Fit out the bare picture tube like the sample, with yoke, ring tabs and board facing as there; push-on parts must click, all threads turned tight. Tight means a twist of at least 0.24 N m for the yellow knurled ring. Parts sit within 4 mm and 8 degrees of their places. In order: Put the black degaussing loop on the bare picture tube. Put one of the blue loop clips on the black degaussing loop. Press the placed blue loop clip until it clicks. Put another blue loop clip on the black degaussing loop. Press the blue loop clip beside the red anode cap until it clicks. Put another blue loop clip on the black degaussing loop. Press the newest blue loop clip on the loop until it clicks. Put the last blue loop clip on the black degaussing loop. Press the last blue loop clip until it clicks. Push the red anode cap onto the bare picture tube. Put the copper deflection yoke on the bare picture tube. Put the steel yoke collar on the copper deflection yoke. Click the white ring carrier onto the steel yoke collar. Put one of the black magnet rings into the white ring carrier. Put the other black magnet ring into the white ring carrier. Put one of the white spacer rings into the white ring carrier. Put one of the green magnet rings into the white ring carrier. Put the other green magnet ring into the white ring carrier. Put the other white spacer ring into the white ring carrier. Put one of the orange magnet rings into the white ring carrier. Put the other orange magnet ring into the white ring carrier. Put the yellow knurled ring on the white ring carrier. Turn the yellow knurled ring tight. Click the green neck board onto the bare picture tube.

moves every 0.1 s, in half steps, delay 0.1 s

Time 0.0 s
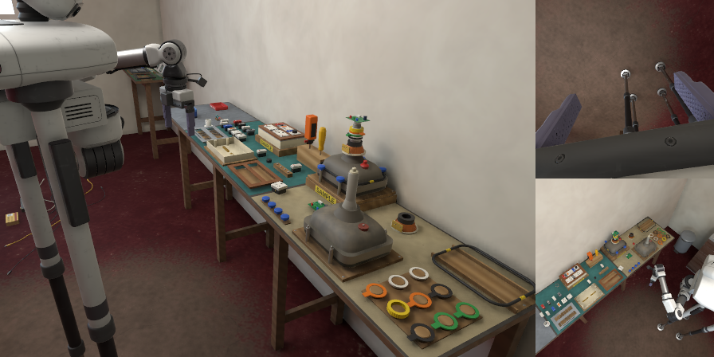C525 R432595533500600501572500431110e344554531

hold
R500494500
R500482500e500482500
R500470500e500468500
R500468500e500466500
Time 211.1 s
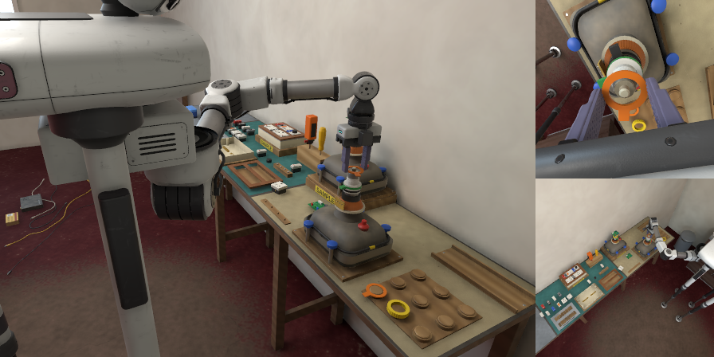C525 R561609494500600500595500531049e472560493

R500504500
R498516501497500499500
R498524501
R500524500499500498500
R502520499499492498500
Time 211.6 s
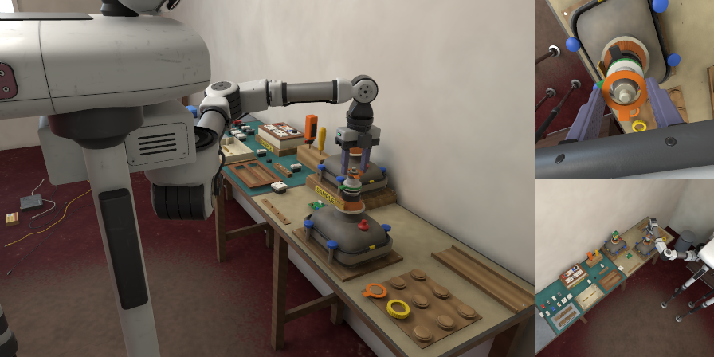C525 R561611494500600499595500531049e471562494

R500514500500476500500
R498508501500466500500
R500504500500464500500
R500504500500462500500e502500499
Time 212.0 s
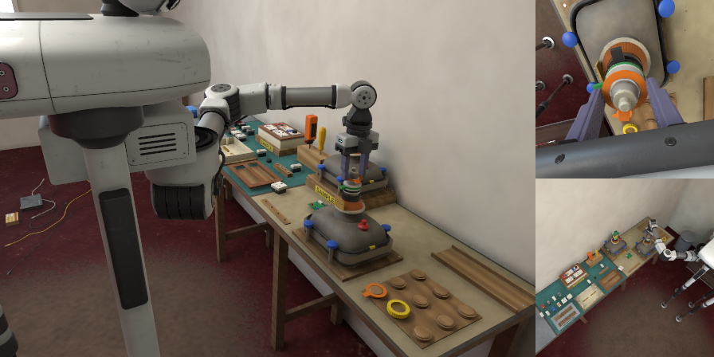C525 R561615494501600499590500544049e471563494

R502502499500462500500
R500508500500472500500
R500520500500486500500
R500524500500496500510
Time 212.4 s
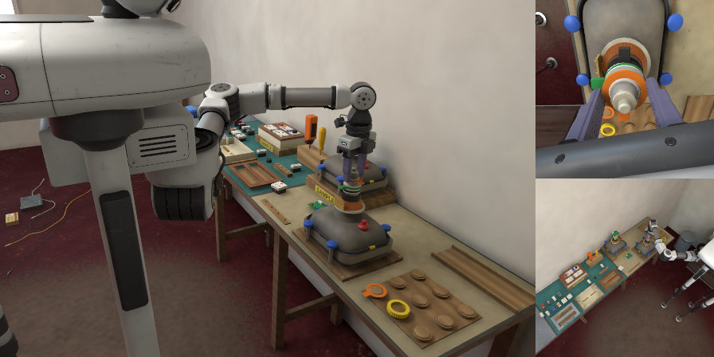C525 R561616494501600499576499566049e470563494

R500514500500500500509
hold
hold
hold
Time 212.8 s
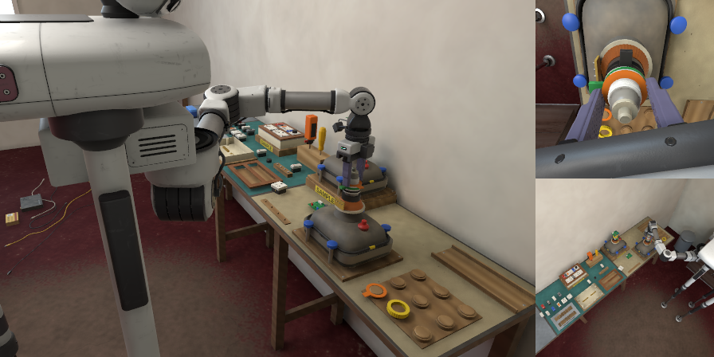C525 R561619494502600499574499567050e470564494

hold
hold
hold
R502476499
R506454491500498500504
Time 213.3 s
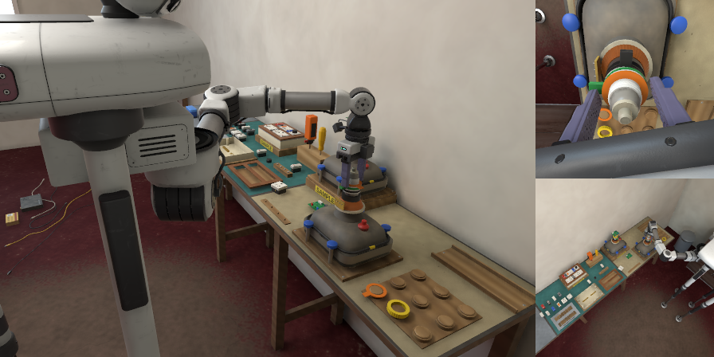C525 R561619494501600499574500567058e470564494

R523460465500490500500
R543484439501480502500
R554524423501476502500
R553558414500474500500
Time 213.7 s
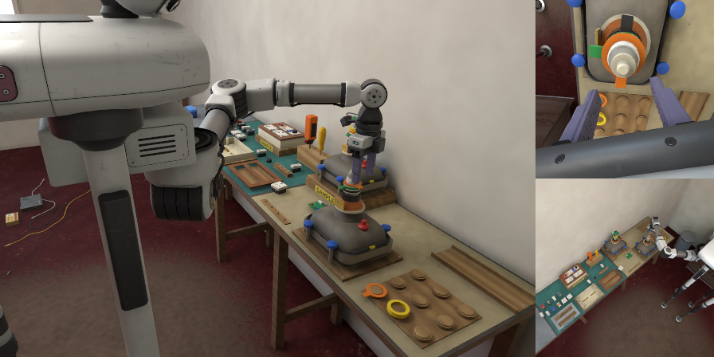C525 R568612485501600500567499574062e476560492

R541576410498474501500
R529578405500472500500
R513578401500472500500
R495576400500474500500
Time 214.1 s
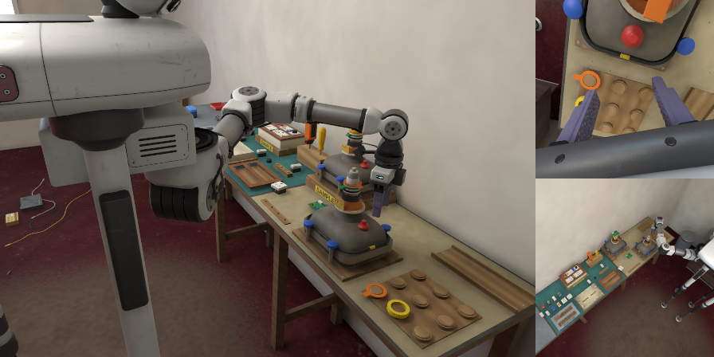C525 R576628465501600500551499586062e488564490

R483578403501474502500e532534495
R480582409501476502500e530540496
R483590429498480501500e527542495
R487592452498486501500
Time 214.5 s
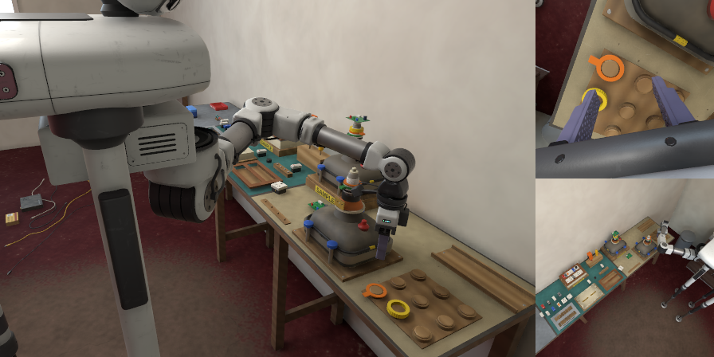C525 R573646445500600501535499593062e495570489

R494578475
R498556489
R499528498
R500508500
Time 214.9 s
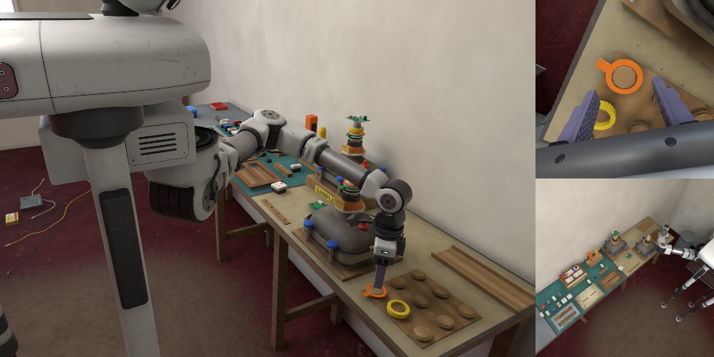C525 R572661440499600500531500595062e499578488

hold
hold
R500520500500498500500
R500540500
R500546500500498500500
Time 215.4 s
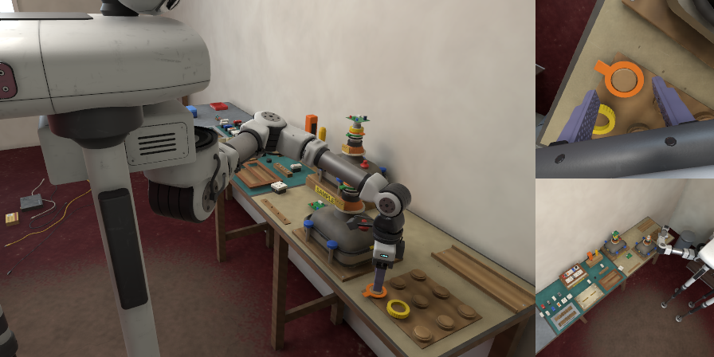C525 R572664440499600500531500595062e500580488

R502536499
R500522500
hold
hold
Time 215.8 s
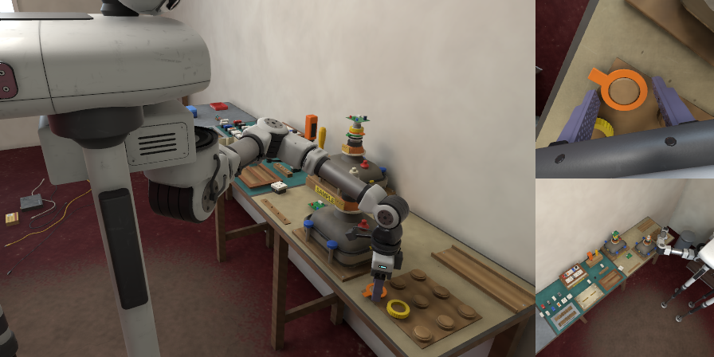C525 R572670440499600500530500595062e501584487

R500498500499498498476
hold
R500500500500500500500
hold
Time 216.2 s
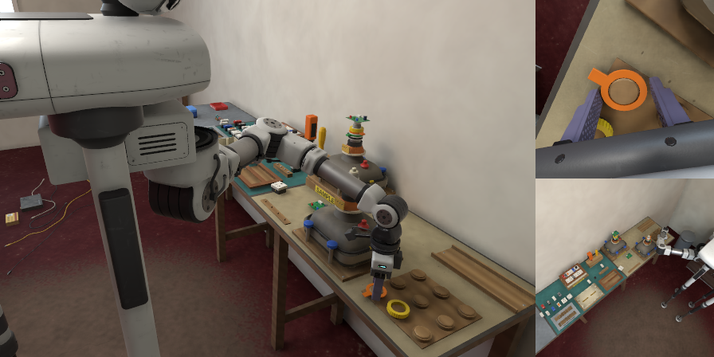C525 R572670440500600500529500596051e500584488

hold
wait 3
R500476500
R500446500
R499414503
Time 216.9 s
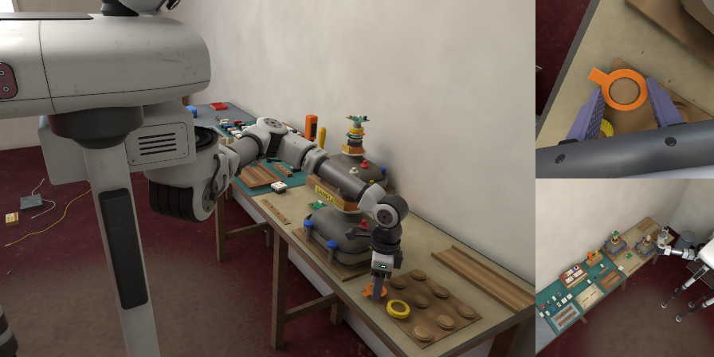C525 R572668440500600500529500596049e500583488

R498394508500496500500
R497380518500488500500
R494378529501482502500
R490382546501472502500
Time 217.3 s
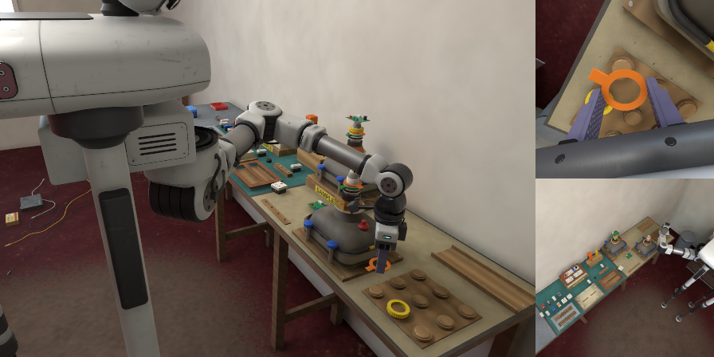C525 R572647442501600500525500597049e496571489

R488388561500462500500
R487400578500452500500e445454505
R484410589498446501500e447464504
R481422600499440503500
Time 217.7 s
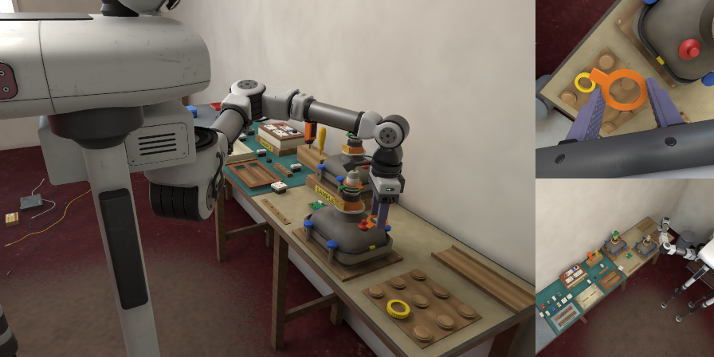C525 R569623455501600500499500600049e486558490

R481430607501436502500
R480434610503434501500
R481440607502434499500
R482466597500440500500e475506506
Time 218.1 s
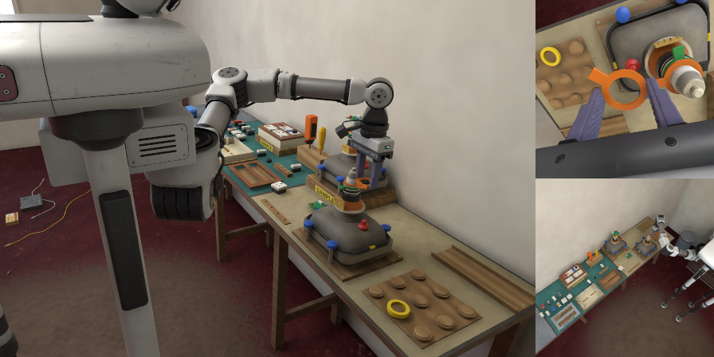C525 R565607477500600500454500589049e476551490

R486496581500450500500e484528512
R492528549501472502500
R496540516
R500530500
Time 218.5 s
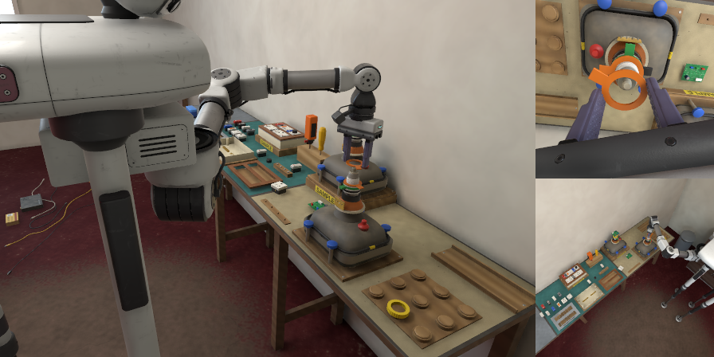C525 R561605494500600500426500567049e472554491

hold
R500502500499500498500
hold
hold
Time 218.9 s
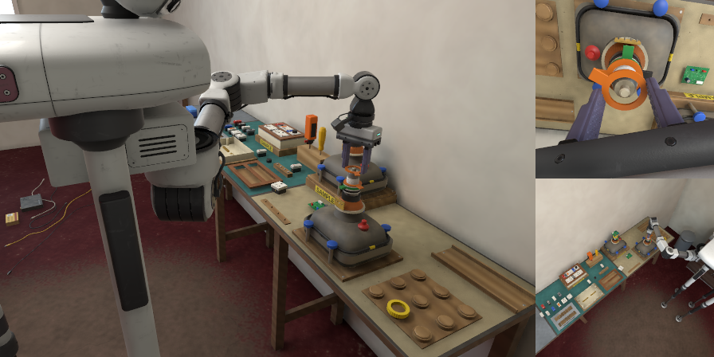C525 R561608494500600500426500567049e471555492

R502512499
R502522499
R500526500
R500522500500498500500
